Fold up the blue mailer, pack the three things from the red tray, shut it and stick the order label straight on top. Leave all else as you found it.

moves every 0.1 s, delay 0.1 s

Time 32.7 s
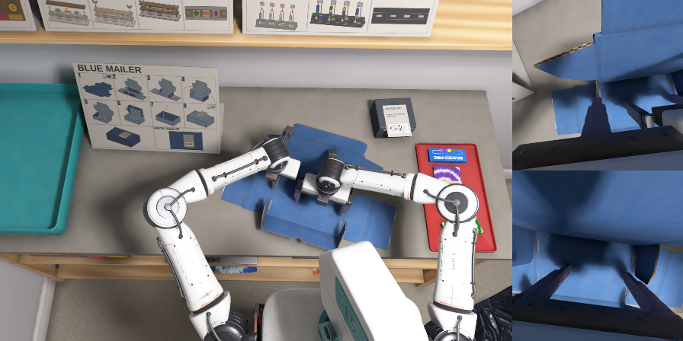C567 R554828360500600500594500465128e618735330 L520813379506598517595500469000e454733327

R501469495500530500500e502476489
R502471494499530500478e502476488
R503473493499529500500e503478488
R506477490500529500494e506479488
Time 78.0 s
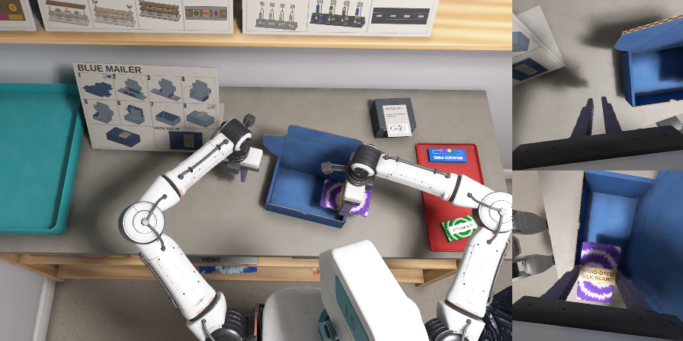C567 R568807359501600499525501597084e636731324 L492803374500600500597500475020e444727317

R452506514e453507512
R466519510
R482534506
R494541503
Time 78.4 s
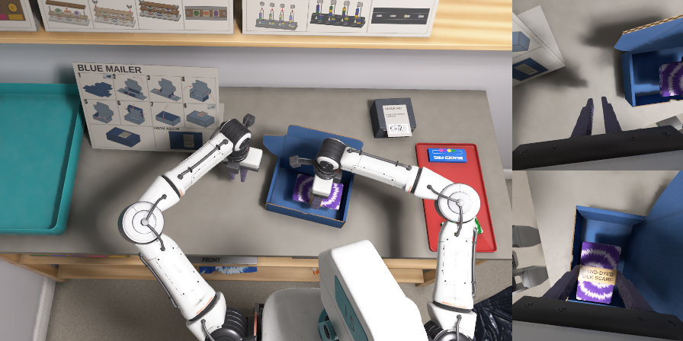C567 R550813365501600499525500597084e617734330 L492803374500600500597500475020e444727317

R499541501e498518505
R500531500
R500518500500500500514
R500508499
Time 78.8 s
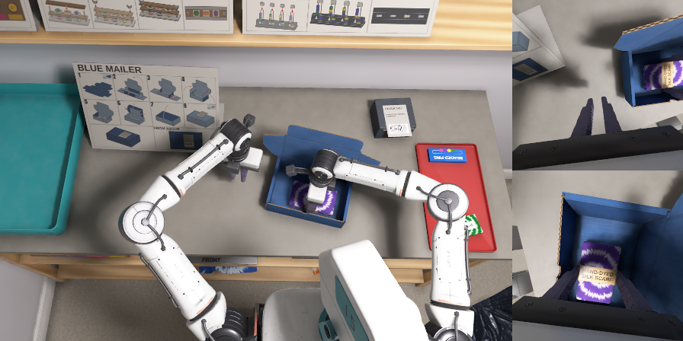C567 R549828365500600500525500597084e615742333 L492803374500600500597500475020e444727317

hold
hold
hold
hold
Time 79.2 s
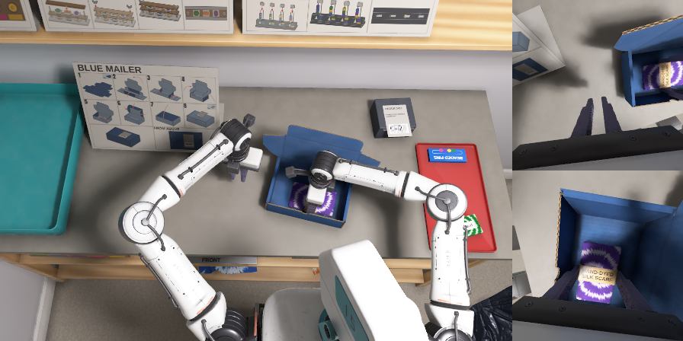C567 R549829365500600500525500597084e615743333 L492803374500600500597500475020e443727317

hold
hold
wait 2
R500478501
R501456500
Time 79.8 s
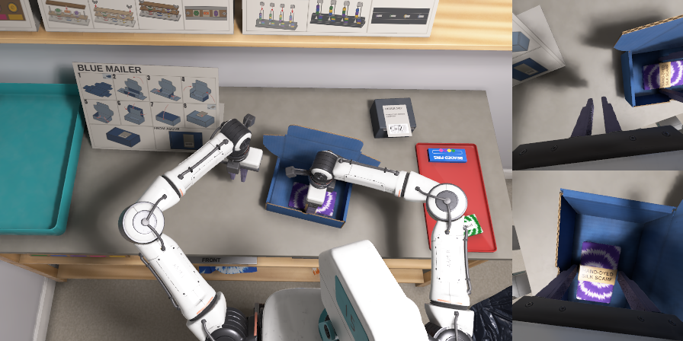C567 R550828365500600499525500597098e615743333 L492803374500600500597500475020e443727317

R504449498500499500500e507473492
R512455496e512475491
R527471492500497500500e528482490
R541488487500494500500
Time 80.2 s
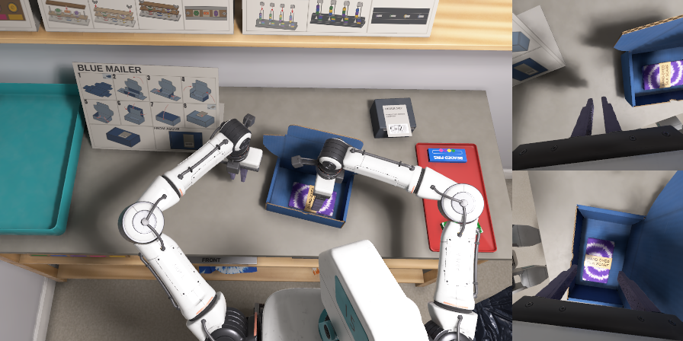C567 R553808364500600500524500597098e618733330 L492803374500600500597500475020e443727317

R549497484499493500500
R550500484499494500500
R550501484499494499500e547501481
R550501484499493499500e544501478
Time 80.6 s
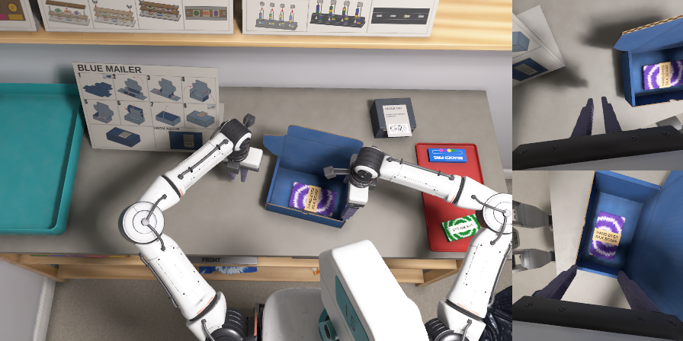C567 R574806357499600500515500599098e638732324 L492803374500600500597500475020e443727317

R551502486500493499500e543504475
R551503489500494500497e542508473
R551505491499494500500e539511472
R551506493499494499496e535513472
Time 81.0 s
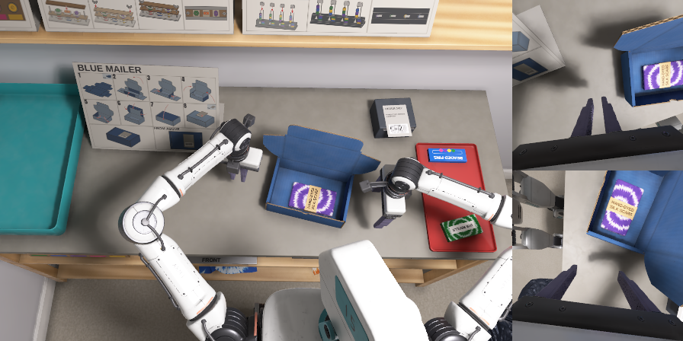C567 R596807350499600501505499600097e658734312 L492803374500600500597500475020e443727317

R551507494499494499500e532514471
R551507495499494499500e530514469
R552508495500494499500e526514468
R551507495500493499496
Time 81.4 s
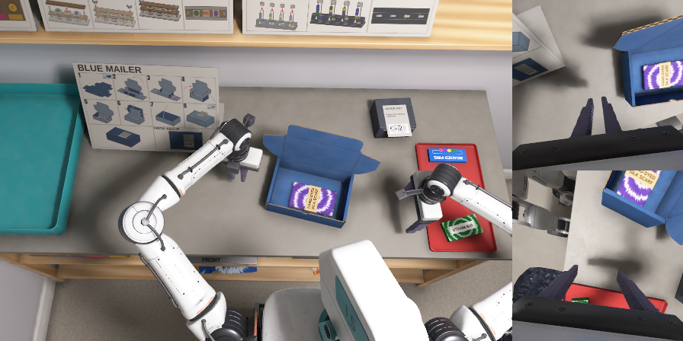C567 R618810347499600500495500600094e672740298 L492803374500600500597500475020e443727317

R551507495500494499500
R551507496500494500500
R551507495500494500500
R551507496500494499496
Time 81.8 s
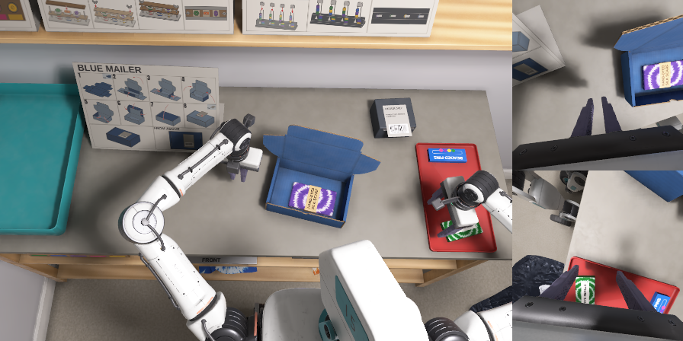C567 R643814344499600500484500599090e682749279 L492803374500600500597500475020e443727317

R551507496500494499500
R548507496500494499500
R530504497
R510501499
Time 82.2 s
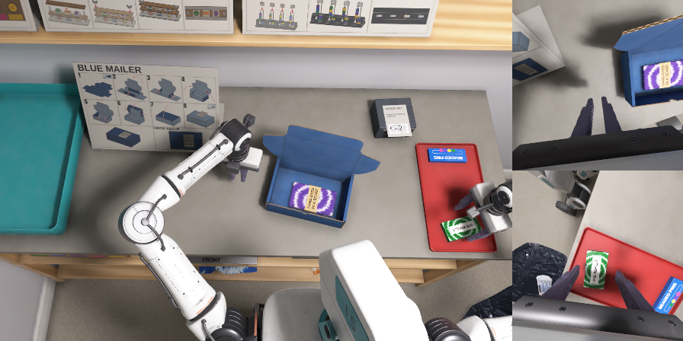C567 R661816341499600500477500597086e685754271 L493803374500600500597500475020e443727317

hold
hold
R499513501500499500500
R499525501
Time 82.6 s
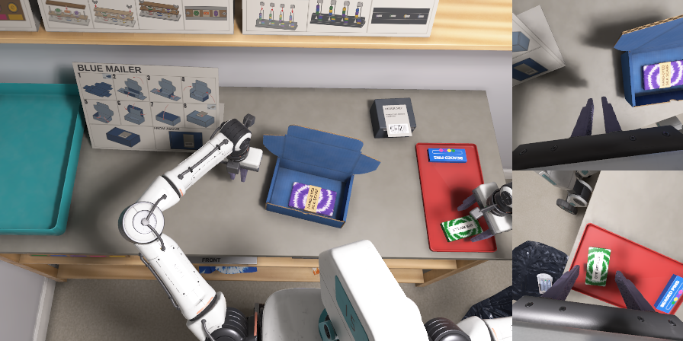C567 R662817342500600500477500597086e685754270 L492803374500600500597500475020e443727317

R500529500500499500500
R500526500500499500500
R500516500500499500500
R500506500
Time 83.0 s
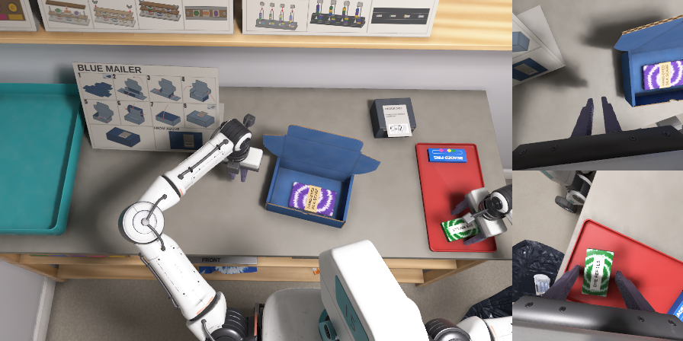C567 R662829342500600499475500597086e685756270 L492803374500600500597500475020e443727317

hold
R500500500500500500460
R500500500500500500460
R500500500500500500460
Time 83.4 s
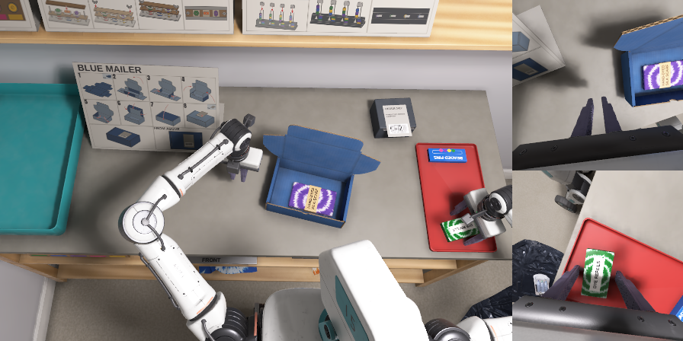C567 R662829342500600500475500597086e685756271 L492803374500600500597500475020e443727317

R500500500500500500460
R500500500500500500460
R500500500500500500490
R500500500500500500490
R500500500500500500490
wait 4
R499478500e499494500
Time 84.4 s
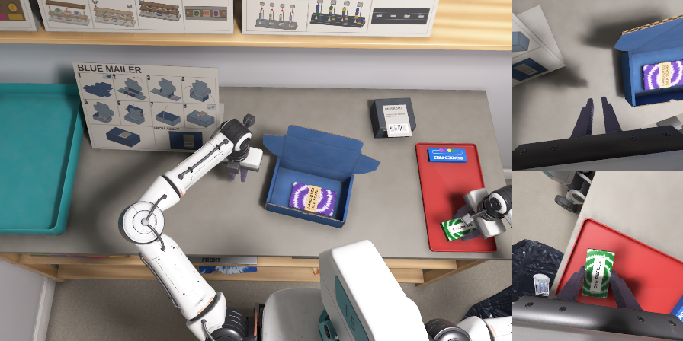C567 R662829342500600500475500597058e685756271 L492803374500600500597500475020e443727317

R497458500500501500500e499490501
R491457501500506499500e498489505
R484470502499512500500
R479482503499519500500
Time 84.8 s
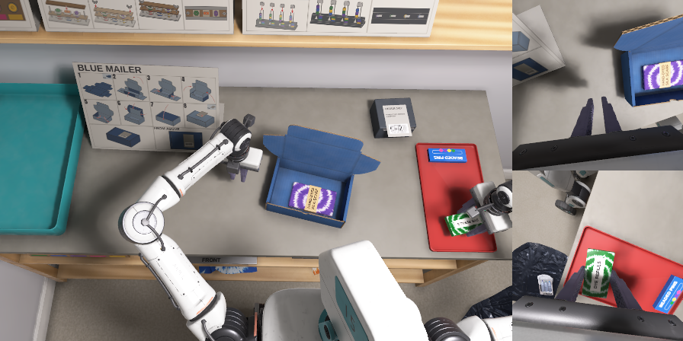C567 R659814342500600500481500598058e685753271 L492803374500600500597500475020e443727317

R476490503500524500500
R474495503500526500500
R472497503500526500500
R471498503500526500500
